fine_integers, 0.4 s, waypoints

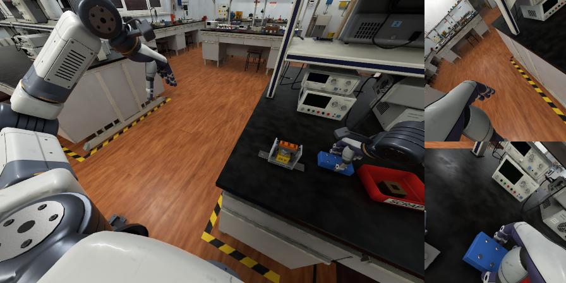R 605 -226 40, 0 0 -100, 100 1 0, 52, tips 15 13 124, 23 81 125, 6 80 125, -10 40 59, -21 40 54. L 467 391 242, 0 0 -100, -100 0 0, 96, tips 15 12 123, 21 -106 124, 4 -106 125, -13 -107 122, -28 -104 102. Base. Camera 124 36 449, 64 32 -70, 44 -90 0
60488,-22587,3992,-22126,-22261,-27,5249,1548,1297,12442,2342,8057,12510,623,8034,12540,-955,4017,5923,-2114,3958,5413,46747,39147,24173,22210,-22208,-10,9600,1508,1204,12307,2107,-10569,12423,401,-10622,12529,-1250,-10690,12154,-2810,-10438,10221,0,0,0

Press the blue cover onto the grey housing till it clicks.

59409,-18772,10292,-22259,-22192,-154,3761,1703,3670,12039,2243,6916,12390,605,6779,12289,-1006,4153,5666,-2135,4138,5106,46671,39186,24196,22215,-22209,1,9600,1508,1204,12307,2107,-10568,12422,401,-10622,12529,-1250,-10690,12154,-2810,-10438,10221,7,-63,-2
